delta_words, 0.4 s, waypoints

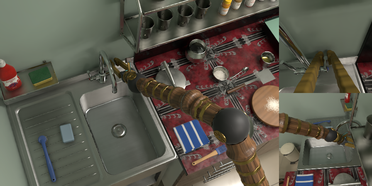R -35 1653 993, -37 61 70, 90 3 44, 10. Camera 2584, 6 90 44, 100 -6 0

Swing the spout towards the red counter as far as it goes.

R left 4 away 5 tipaway 1 tipright 1 open 23
